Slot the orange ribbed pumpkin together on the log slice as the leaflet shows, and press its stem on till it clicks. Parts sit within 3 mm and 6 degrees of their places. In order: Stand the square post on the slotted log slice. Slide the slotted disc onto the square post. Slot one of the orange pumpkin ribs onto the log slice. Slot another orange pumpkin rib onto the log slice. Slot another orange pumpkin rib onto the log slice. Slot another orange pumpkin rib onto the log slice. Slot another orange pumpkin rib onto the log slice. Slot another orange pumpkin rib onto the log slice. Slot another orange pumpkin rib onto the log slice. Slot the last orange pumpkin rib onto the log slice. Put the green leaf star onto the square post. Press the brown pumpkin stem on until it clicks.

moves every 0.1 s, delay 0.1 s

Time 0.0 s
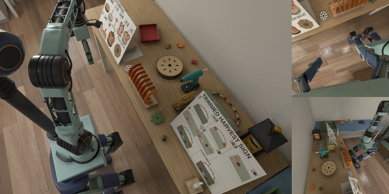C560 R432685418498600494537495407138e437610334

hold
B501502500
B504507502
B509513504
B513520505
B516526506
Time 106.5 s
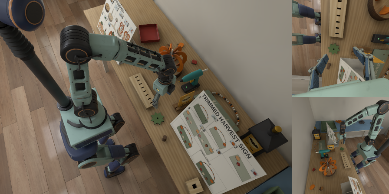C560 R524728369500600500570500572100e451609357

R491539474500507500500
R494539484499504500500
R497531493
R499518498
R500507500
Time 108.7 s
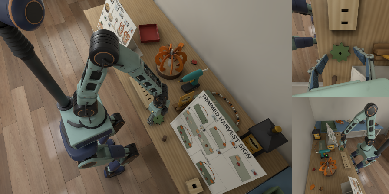C560 R521758362500600500574500567091e471615360

R500500500500500500460
R500500500500500500460
R500500500500500500490
R500500500500500500490
R500500500500500500490
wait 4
R500490500
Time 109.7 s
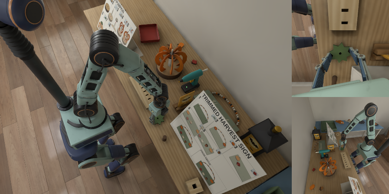C560 R521758362500600500574500567071e471615360

R500479501
R500467507500501500500
R500460514500502500500
R501460526500503500500
R502466538500503501500
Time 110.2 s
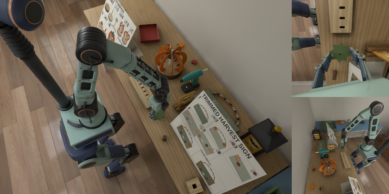C560 R521742366501600500576500565071e457610359

R502473546500504501500
R501478548500505501500
R501480549501505500500
R502480549501505500500
R503480549501505500500
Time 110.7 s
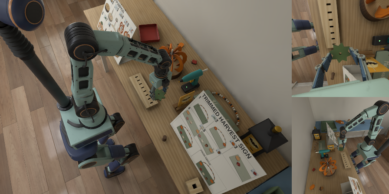C560 R522728391500600499581500558071e455610363

R504480549501505500500
R506479549501505500500
R508480547500505500500
R511480547501505500500
R513480546501505500500
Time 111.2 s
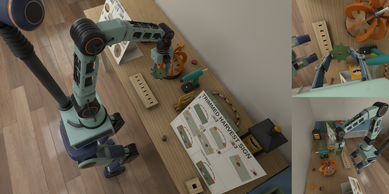C560 R525717418500600499587501550071e461613372

R516479545501505500500
R520480544500505500500
R524481542500505500500
R527483539501504500500
R525492534501504499500
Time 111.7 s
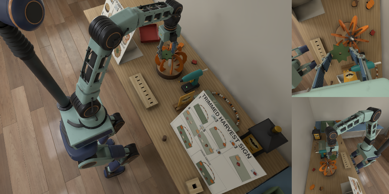C560 R536706443499600498591501541071e474622386

R521502528501504499500
R512509516
R505512506
R501508500
hold
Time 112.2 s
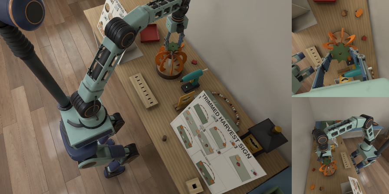C560 R543708453500600499593500538071e480629392

hold
hold
hold
R500502499
R500504499
R500506499
